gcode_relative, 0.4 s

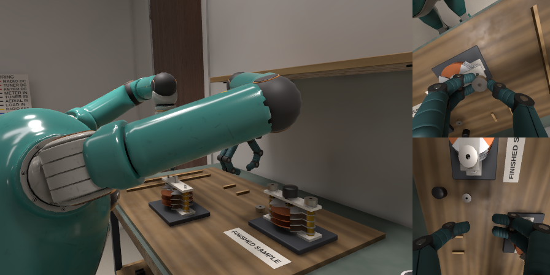R 502 -88 128, 0 1 -100, -100 -7 0, 34, tips 0 -26 129, 12 25 131, -12 25 131. L 359 88 139, 1 0 -100, 49 87 1, 18, tips 0 17 145, 12 -18 146, -12 -18 146. Base. Camera 40 -736 346, 47 87 -15, 87 -48 -4

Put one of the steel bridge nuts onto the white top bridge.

T1 G91 G1 X0.4 Y-0.1 Z-0.5
T2 G91 G1 X-7.5 Y-2.1 Z-3.1 A0.1 B-0.2 C2.4 S3.2
